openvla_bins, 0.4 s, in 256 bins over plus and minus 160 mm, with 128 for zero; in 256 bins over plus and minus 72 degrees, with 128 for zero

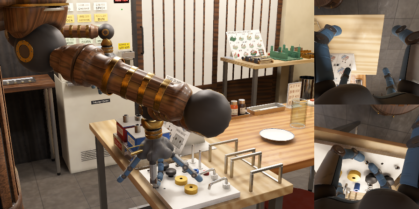R 6 281 1281, 10 96 27, 18 -29 94, 22, tips 0 -21 163, 143 0 160, 0 21 163, -146 0 158. L -247 -94 1872, 3 96 28, -93 -7 35, 176, tips 0 98 179, 97 0 179, 0 -98 179, -98 0 179. Base. Camera 639, -2 -96 -29

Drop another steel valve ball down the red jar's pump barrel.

128 128 128 128 128 128 19 128 131 128 128 128 128 128 125 128 128 128 128 128 128 128 128 128 128 230 128 128 128 128 128 128 128 128 128 128 128 128 128 128 128
